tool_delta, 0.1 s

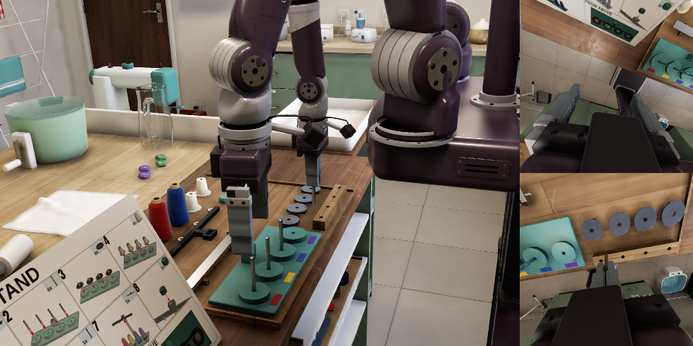R 103 528 1242, 1 100 1, 36 -1 93, 7. L -29 367 706, 0 100 1, 19 -1 98, 94. Base. Camera 650, -2 38 93, 100 4 0

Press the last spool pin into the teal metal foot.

R508449498501501500493 L500500500500500500500 B500500500
